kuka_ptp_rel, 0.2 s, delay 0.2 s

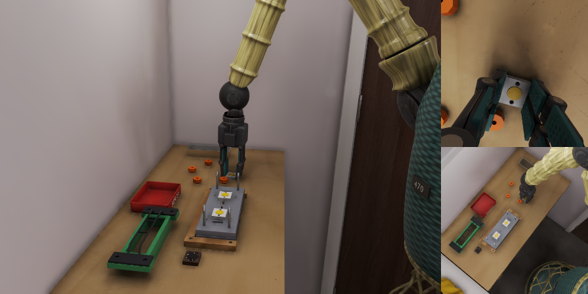R joints 151 16 -17 128 -15 -19 99, 536 -413 904, 1 1 -100, -95 30 -1, 32. Torso joints 609. Camera 631 663 1364, -5 -94 -34, -100 5 1

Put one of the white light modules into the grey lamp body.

PTP_REL {A1 1.95, A2 -1.56, A3 1.39, A4 0.24, A5 1.18, A6 -2.22, A7 0.34}
GRIP(25.8)
